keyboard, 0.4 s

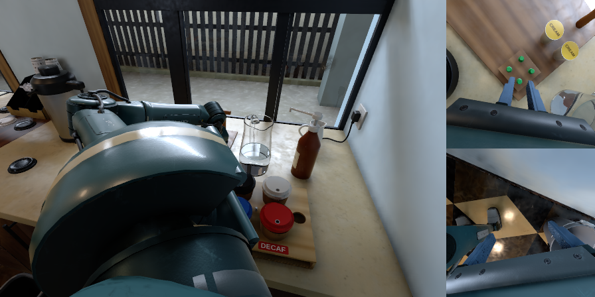R 181 930 -404, 1 100 -1, 36 -1 -93, 110. L -52 481 616, -12 94 32, 93 -1 36, 26. Base. Head 70 36. Camera 1418, 0 59 80, 100 0 0

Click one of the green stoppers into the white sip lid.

L> d1 f20
